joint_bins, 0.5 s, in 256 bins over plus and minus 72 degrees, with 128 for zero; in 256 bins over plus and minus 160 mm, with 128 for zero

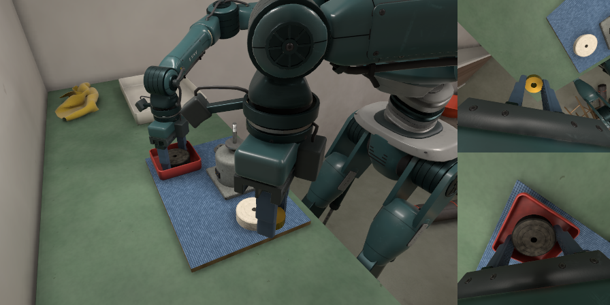R joints 86 24 -102 66 -86 76 -94, 567 -159 31, -2 1 -100, -71 -71 1, 75. L joints 117 38 -120 74 -66 85 158, 552 277 217, 0 -1 -100, -78 -63 1, 29. Torso joints 400. Base. Camera 703 500 489, -33 -76 -56, -91 42 -3

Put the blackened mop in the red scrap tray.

129 129 128 129 128 129 128 208 128 128 128 128 128 128 128 2 128 128 128 128
